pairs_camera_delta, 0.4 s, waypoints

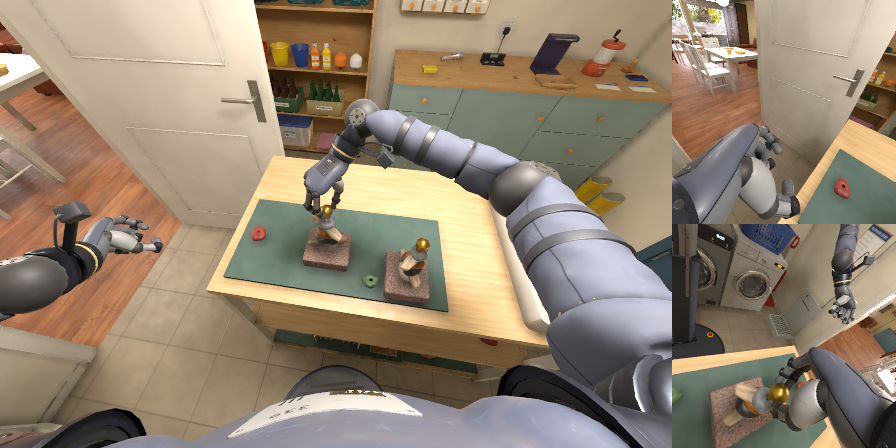R -25 -38 597, 0 60 80, -83 45 -33, 22, tips 15 26 124, 24 64 126, 6 63 125, -10 43 56, -22 42 51. L -396 23 526, 41 6 91, 77 51 -38, 24, tips 16 -20 106, 17 -74 108, 6 -43 74, -10 -40 66, -21 -39 60. Base. Head -5 53. Camera 684, 0 -60 -80

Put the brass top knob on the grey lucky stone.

R: position x=+1 y=+6 z=+7 grip=-14 thumb thumb_x=+2 thumb_y=+17 thumb_z=-5 index index_x=-2 index_y=-10 index_z=-3 middle middle_x=+1 middle_y=-6 middle_z=-2 ring ring_x=+0 ring_y=+0 ring_z=+0 little little_x=+1 little_y=-1 little_z=+1 | L: position x=+0 y=+0 z=+0 grip=+1 thumb thumb_x=+0 thumb_y=+0 thumb_z=+1 middle middle_x=+0 middle_y=+0 middle_z=+0 ring ring_x=+0 ring_y=+0 ring_z=+0 little little_x=+0 little_y=+0 little_z=+0 | base forward=+0 left=+0 turn_left=+0.0 | head pan=+0.1 tilt=+0.0
